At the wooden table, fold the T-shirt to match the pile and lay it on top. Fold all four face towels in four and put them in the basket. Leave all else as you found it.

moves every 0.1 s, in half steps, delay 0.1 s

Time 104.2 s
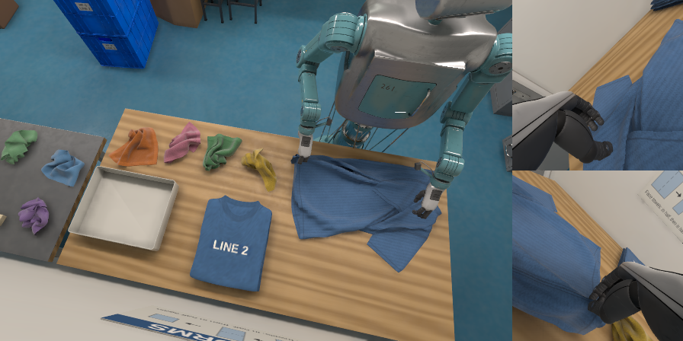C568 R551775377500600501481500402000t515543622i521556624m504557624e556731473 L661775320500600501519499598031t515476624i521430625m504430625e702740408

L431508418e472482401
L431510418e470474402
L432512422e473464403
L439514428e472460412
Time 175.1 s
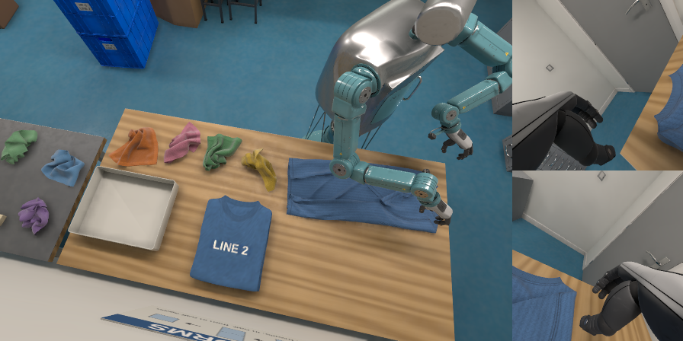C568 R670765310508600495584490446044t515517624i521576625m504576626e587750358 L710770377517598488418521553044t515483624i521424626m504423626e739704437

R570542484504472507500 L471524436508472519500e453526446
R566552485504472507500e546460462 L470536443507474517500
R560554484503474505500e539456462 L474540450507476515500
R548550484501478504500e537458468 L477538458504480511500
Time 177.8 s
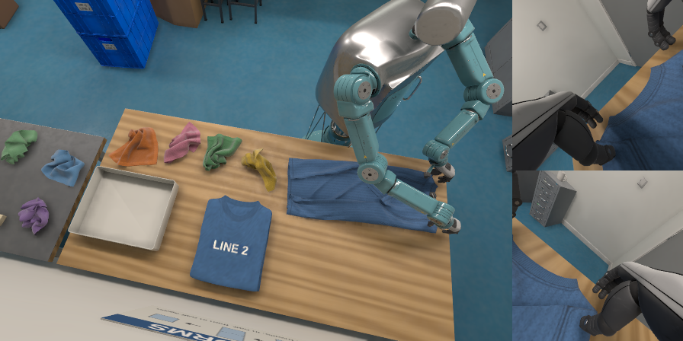C568 R691792304500600500596500474044t515517624i521577625m504576626e608737348 L699792359500600500403500526044t515483624i521424626m504423626e717720419

R500510500 L500510500
R500510500 L500510500
R500512500 L500512500
R500512500 L500512500
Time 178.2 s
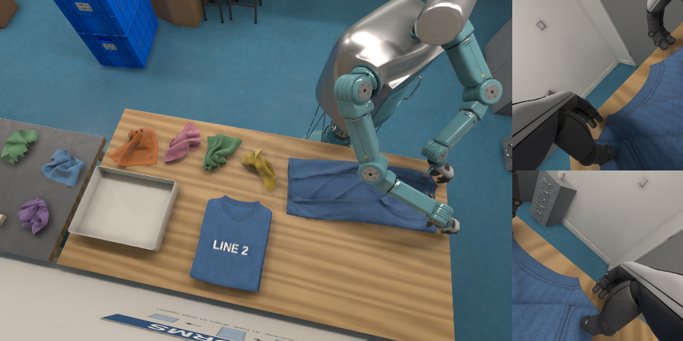C568 R691794304500600500596500474044t515517624i521577625m504576626e609737348 L699794359500600500403500526044t515483624i521424626m504423626e717721419

R500512500 L500512500
R500510500 L500510500
R500510500 L500510500
R500500500 L500500500
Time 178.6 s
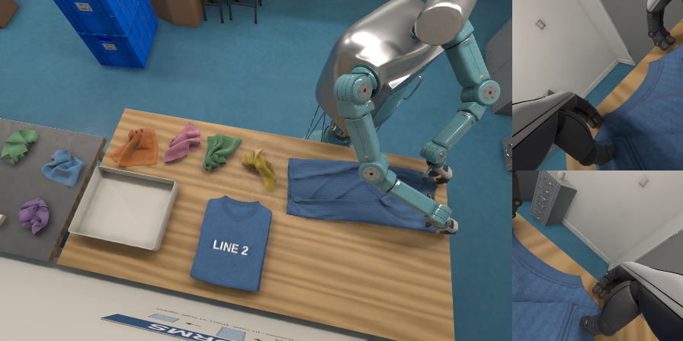C568 R691796304500600500596500474045t515517624i521577625m504576626e609736349 L699796359500600500403500526044t515483624i521424626m504423626e716722420

hold
hold
Rt500501500 Lt500501500
hold
hold
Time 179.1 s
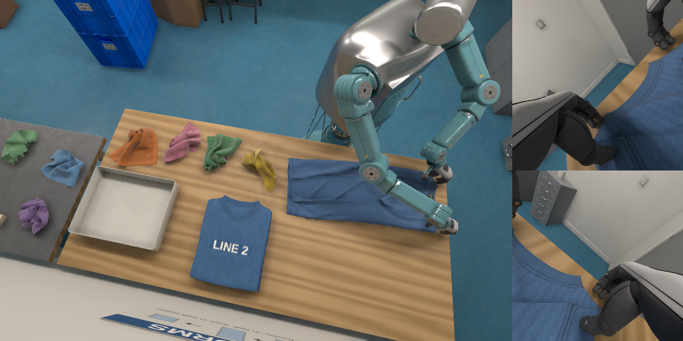C568 R691796304500600500596500474044t515517624i521577625m504576626e609736349 L699796359500600500403500526044t515483624i521424626m504423626e716722420

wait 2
L500502500
R500504500 L500504500t501500501
R500506500
R500506500 L500506500
Lt501501500
hold
R500508500t500501500i500499500m501499500 Lt501498500i500501500m500501500
Rt500507499i500496499m501497499 Lt501493499i499505499m500503499
R498508500500498498500t500501500i500499500m500499500 Lt501487498i499508499m500505499
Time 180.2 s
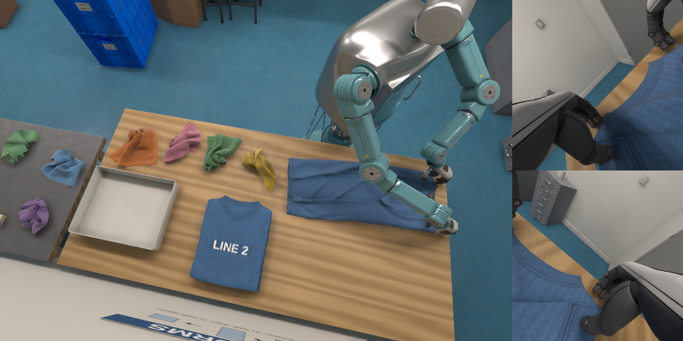C568 R691796304500600500596500474044t515517624i521577625m504576626e610736349 L699796359500600500404500526044t515482625i521424626m504423626e716722420

R500506500t500509499i500495499m500497499 Lt501484497i499509498m500505499
Rt500503500i500498500m500497500 Lt502481496i500511498m501506499
R500506500500500500500t500508499i500496499m500497499 Lt502482495i500511497m501507498
R500506500t500499500i500502500m500500501 L504506499t501491498i500506499m500505499
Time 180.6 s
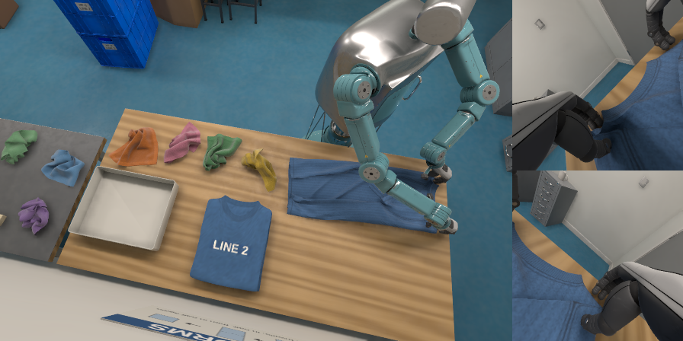C568 R691796304500600500597500474037t515520624i521572625m504573625e609736349 L699796359500600500404500526022t516469622i520434624m504429624e716722420

Rt500505500i500498500m500499500 Lt499499500i500501500m500503500
R500506500t501516497i499491499m500495499 Lt499505503i500497502
Rt500499501i500502501m500499500 L500504500t499507503m500500501
Rt500498501i500502501m500501500 Lt499507503i500497502
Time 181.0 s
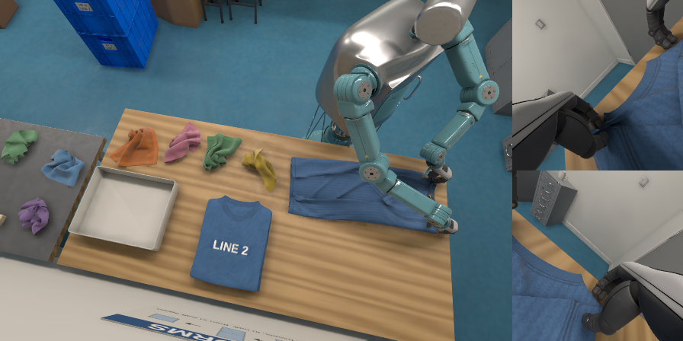C568 R691796304500600500597500474031t515524624i521570625m504571625e609736349 L699797359500600500403500526010t517462621i521439623m504434624e715722420

R500506500t500492502 Li500499501m500501501
Rt500497501i500499500m500499500
Rt501505499i500495499m500497499 Lt499507502i500498500m500500501
R498510500t501511497i500491498m500495499 Lt499510502i500495500m500498500
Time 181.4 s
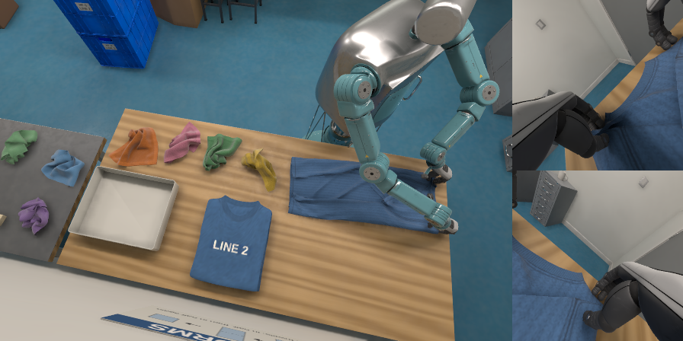C568 R691796304500600500597500474031t515526624i521571625m504571625e610736349 L699797358500600500403501526013t516463622i521437625m504434625e716722420

Rt500498500i500499500m500499500 Lt499512502i500494500m500496500
Rt500495501 Lt499513502i501495501m500497500
R500506500t499492502 Lt499513502
Rt500495501 Lt500507502i500502500m500502500
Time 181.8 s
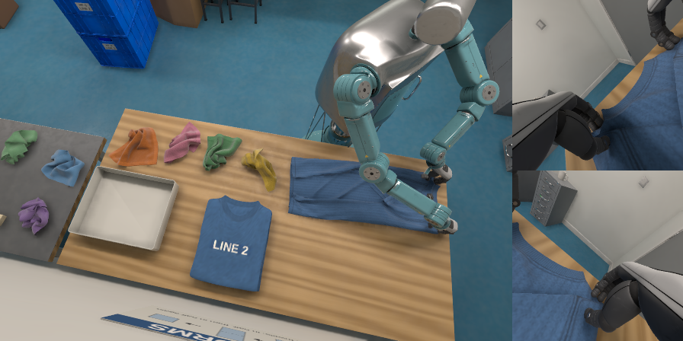C568 R691796304500600500597500474024t515529623i521567625m504568625e610736349 L699797358500600500403501526022t515468623i521431625m504431625e716722420

Rt501509498i500492498m500496499 L498506502t500499500
Rt502521494i499485496m500492498 Lt501491499i499507499m500504499
R498508500t503526491i499482494m500491497 Lt502486496i500509497m500505498
Rt503528487i499482493m500490496 Lt502481494i500512496m500506497
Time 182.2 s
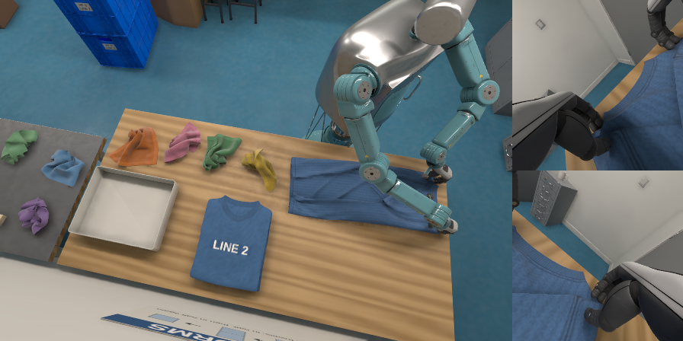C568 R691796304500600500597500474015t516534622i521562623m504566624e609736349 L699797359500600500403500526020t515468623i521434625m504433625e716722420

Rt502518492i500488496m500492498 Lt503479492i500513495m500508497
R500504500t501510496i500490497m500495499 Lt501486495i500509497m500505499
R500506500t501506499i500492498m500498501 L500504500t501491497i499507498
Rt500501500i500495499 Lt500495498i499505499
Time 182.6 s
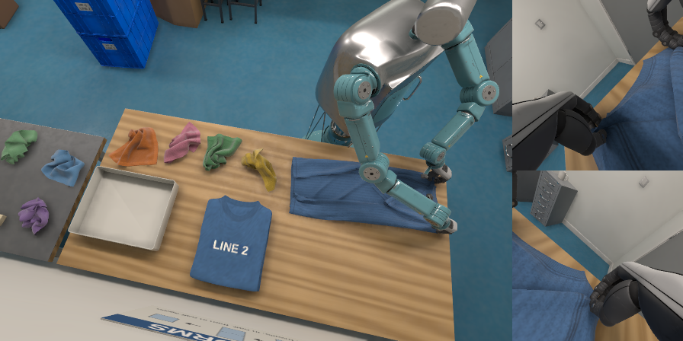C568 R691797304500600500597500474000t516546619i520556623m504559622e610736349 L699797359500600500403500526001t516456620i521440623m504440622e716722420

R498508500t500498502i500497500m500499501 L502506500t500499500i499503500m500500501
Rt500496503i500499501m500500501 Lt500502501i500502500
Rt499494503i500501501 Lt500504502i500500501m500499501
R498510500
Rt499493503i500502501m500501501
Rt499490503i501504501 Lt500498500i500504499m500502500
Rt499489504i501504502 Lt501489496i500510496m500505498
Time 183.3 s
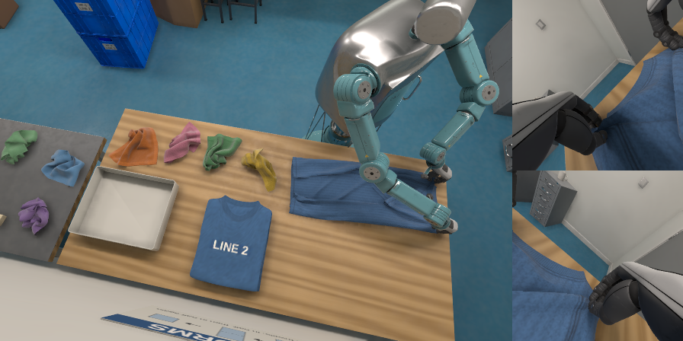C568 R691797304501600500597499474000t516543622i520556624m504559624e610736349 L699797359501600500403501526004t516458621i521439625m504439624e715722420

R496510501t499488503m500501501 Lt502482492i500515494m500508497
R496510501t499487503i500504501 L500506500
Rt499494502i500499500m500498500 Lt503477489i499518493m501508497
Rt500503499i500495498 Lt504472484i498522490m501510496
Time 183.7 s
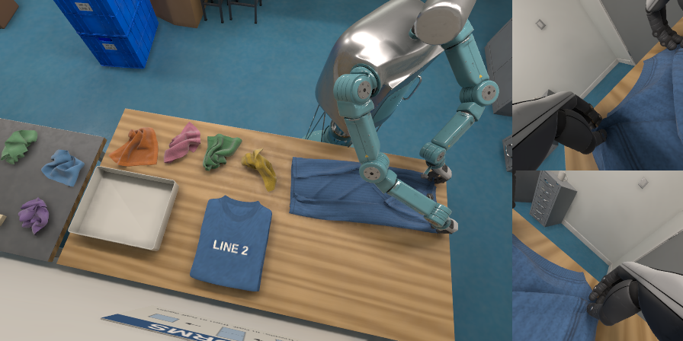C568 R691796304501600500597499474005t515539623i521559625m504559625e610736349 L699797359500600500403500526000t516456621i522441624m504441624e715722420

R496510501t502514496i499488496m500495498
Rt503523490i499482492m501492496 Lm500511495
Rt504528486i499481491m501490495 Lt504471483i498524489m500511495
Rt504529483i498480490m501489495 Lm500512495
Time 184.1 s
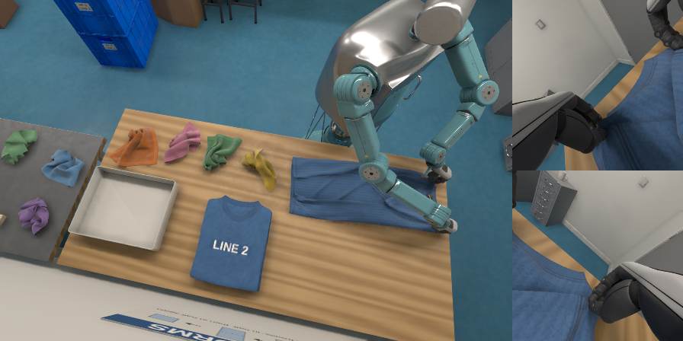C568 R691797304500600500597500474000t516546621i522552623m504556624e610736349 L699797359500600500403501526000t516455621i522441624m504442624e715723420

Rt505528483i498480489m500490495
Rt506528483i499478488m500490495 Lt504470482i499525488
Rt506528483
R498508500t506529483m501489495
hold
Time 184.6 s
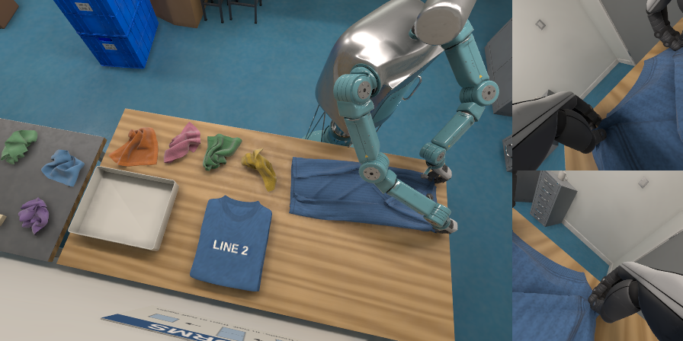C568 R691797304501600500597499474000t514547621i521552623m504554624e610736349 L699797358500600500403501526000t516455621i520441625m503443624e715722420

hold
R498502500500500500500t506529482i498478488 L500498502
R496492501500502498500 L500490502
R492478502 L496476501500502498500t505470482
R490466500499504496500i498477488 L492464500
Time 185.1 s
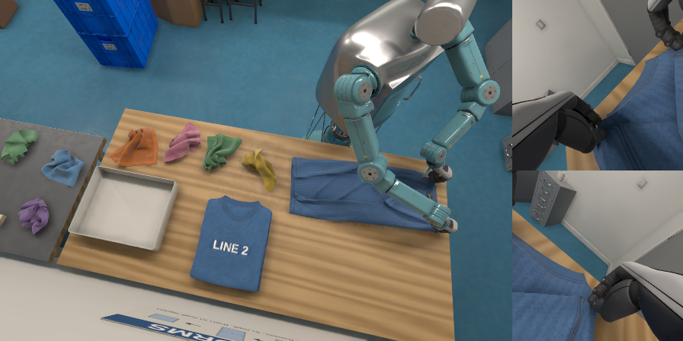C568 R691796304501600500596499474000t514547621i521552624m505555624e608737349 L699796359501600500404501526000t516455621i520441625m503443624e716722420

R488460500499504494500 L490460500500502498500
R486460501499502494500m500488494 L486460503500504498500
R484460501499502494500t506530482i498477487 L484460503499504496500
R482460503499504494500 L482460502e500480488
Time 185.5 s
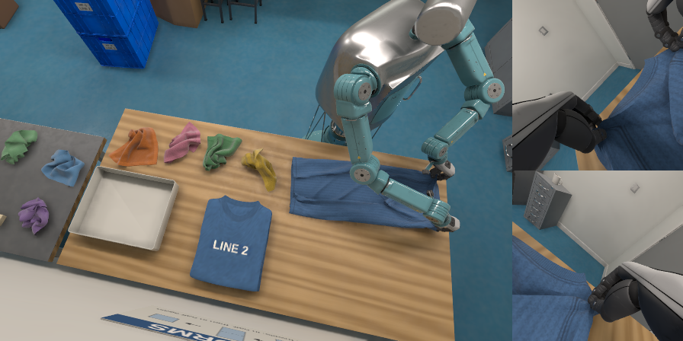C568 R688787305505600499596495472000t514547621i521551624m504554624e602740349 L696787359502600499404503529000t516455621i520441625m503443624e718719419

R480460504499504494500 L478460502502502498500
R478460502 L478458502502504498500
R478460502499502496500 L476460503500504498500m501511494
R474460503497500495500 L474458501499502496500
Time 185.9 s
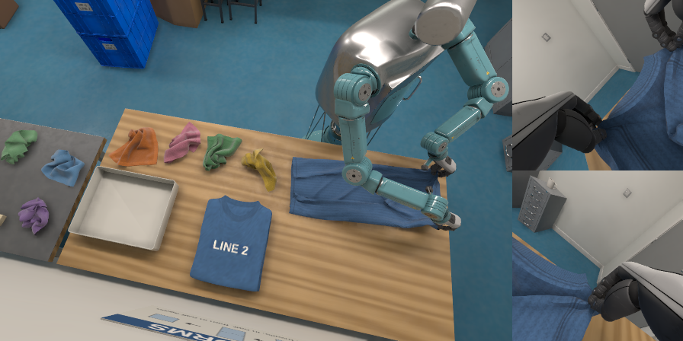C568 R684778305509600497595491469000t513548621i521551624m503554624e596742348 L692778359504600499405504531000t516455621i520441625m503443624e718715417

R470458504496500493500 L468458502499502496500
R466458505499500494500 L464458503499504496500
R462456503499500494500 L460458504e483474477
R460458504499500494500 L456456505500504498500e479458467
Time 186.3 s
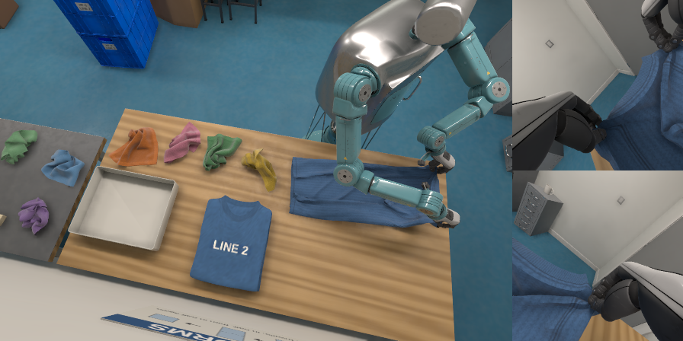C568 R677769306514599495594486469000t513548621i521551624m503554624e588743348 L685769360507600498406507533000t516455621i520440625m503443624e715713414

R460460504499500494500 L458460504e478458470
R464466505499500496500 L462466503500502498500e477480478
R472474503499500496500 L470474502500502498500e478490484
R480484502 L478482502e483490487
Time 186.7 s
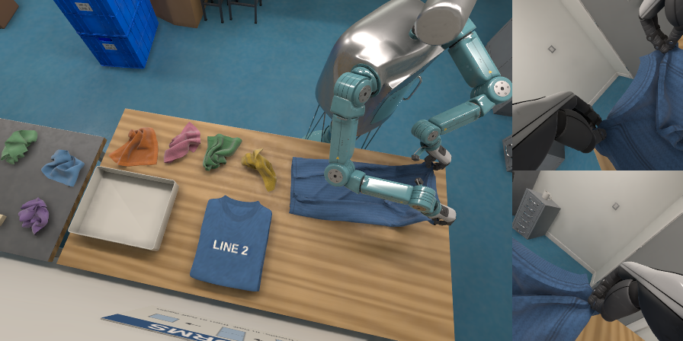C568 R669761307518598494593481470000t513548621i521551624m503554624e579743347 L677761361508600497407509535000t516455621i520440625m503443624e711706408

Le493490493
R498498500 L496498501
hold
hold
R500500500
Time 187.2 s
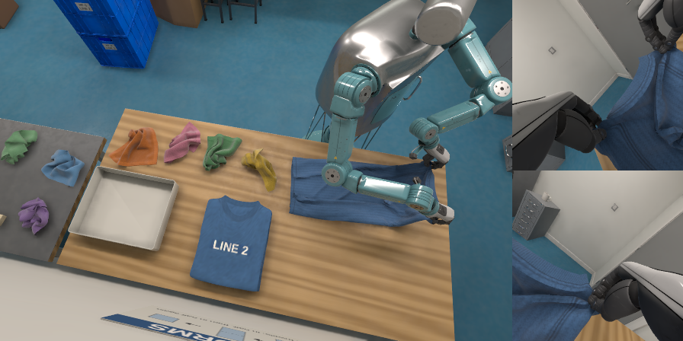C568 R668760307518598494593481469000t513548621i521551624m503554624e577743347 L675759361509600497407509535000t516455621i520440625m503443624e709704407

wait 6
B497497500
B490492500
L498500500500500498500 B483485500
B476478500
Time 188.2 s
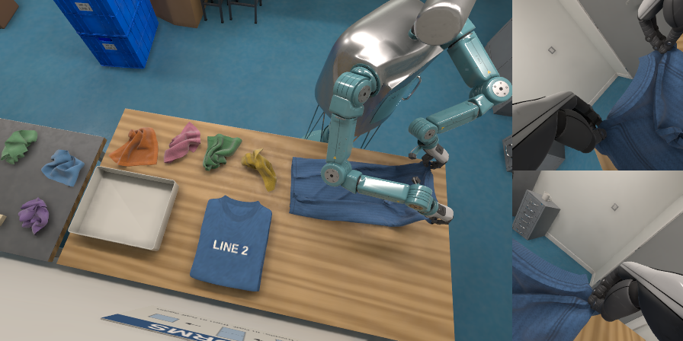C568 R666760307518598494593481469000t513548621i521551624m503554624e575743347 L673760361508600497407509535000t516455621i520440625m503443624e707704407

B469473500
B463468499
B459464499
B455460500
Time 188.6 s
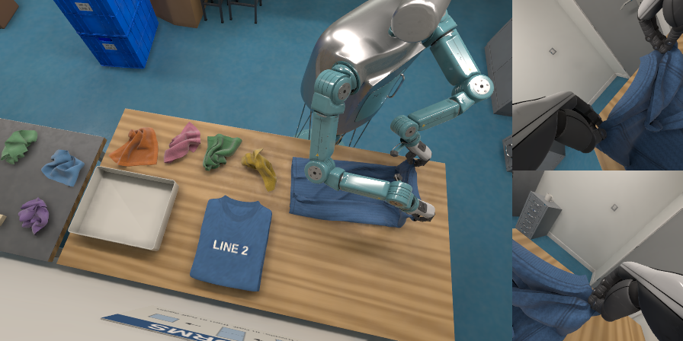C568 R649760310518598494593481469000t513548621i521551624m503554624e558743351 L656760364509600497407510535000t516455621i520440625m503443624e690704410

B452458500
B450456499
B449456499
B449456500
